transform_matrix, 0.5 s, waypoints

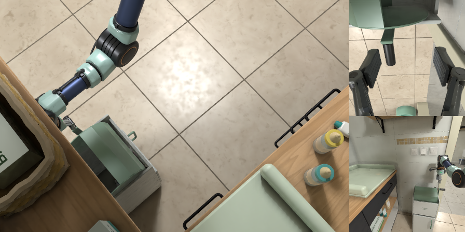R 61 -478 790, 0 0 -100, 0 -100 0, 70. Base. Camera 540 -368 2084, -21 16 -96, 65 76 -2
matrix: 1.000 0.001 -0.004 0.061 0.001 -1.000 -0.003 -0.478 -0.004 0.003 -1.000 0.790; gripper: 0.070
base: 0.000 0.000 0.000

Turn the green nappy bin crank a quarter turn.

matrix: 1.000 0.002 -0.001 0.075 0.002 -1.000 -0.002 -0.488 -0.001 0.002 -1.000 0.795
